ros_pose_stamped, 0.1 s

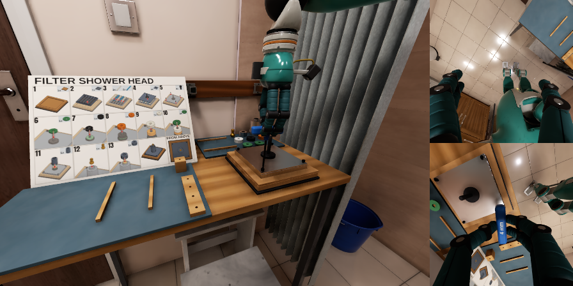R 281 -410 153, 1 2 -100, -63 77 1, 10, tips 0 -14 145, 12 14 146, -12 14 146. L 342 184 389, 0 0 -100, 0 -100 0, 126, tips 0 75 145, 12 -74 147, -12 -74 147. Base. Head -52 22. Camera 165 -73 251, 58 -73 -37, -78 -62 0
right_pose: {position: {x: 0.2810, y: -0.4096, z: 0.1527}, orientation: {x: -0.337, y: 0.941, z: 0.006, w: 0.007}}
right_gripper: {position: 0.0102}
right_thumb: {thumb_x: 0.0000, thumb_y: -0.0136, thumb_z: 0.1451}
right_index: {index_x: 0.0115, index_y: 0.0135, index_z: 0.1464}
right_middle: {middle_x: -0.0115, middle_y: 0.0139, middle_z: 0.1459}
left_pose: {position: {x: 0.3418, y: 0.1841, z: 0.3888}, orientation: {x: 1.000, y: 0.000, z: -0.002, w: 0.000}}
left_gripper: {position: 0.1261}
left_thumb: {thumb_x: 0.0000, thumb_y: 0.0751, thumb_z: 0.1454}
left_index: {index_x: 0.0115, index_y: -0.0740, index_z: 0.1466}
left_middle: {middle_x: -0.0115, middle_y: -0.0740, middle_z: 0.1466}
base: {forward: 0.0000, left: 0.0000, turn_left: 0.000}
head: {pan: -0.900, tilt: 0.383}

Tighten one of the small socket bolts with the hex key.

right_pose: {position: {x: 0.2810, y: -0.4109, z: 0.1526}, orientation: {x: -0.095, y: 0.995, z: 0.008, w: 0.007}}
right_gripper: {position: 0.0000}
right_thumb: {thumb_x: 0.0000, thumb_y: 0.0057, thumb_z: 0.1361}
right_index: {index_x: 0.0115, index_y: -0.0028, index_z: 0.1399}
right_middle: {middle_x: -0.0115, middle_y: -0.0016, middle_z: 0.1396}
left_pose: {position: {x: 0.3415, y: 0.1839, z: 0.3890}, orientation: {x: 1.000, y: 0.000, z: -0.002, w: 0.000}}
base: {forward: 0.0001, left: -0.0001, turn_left: 0.000}
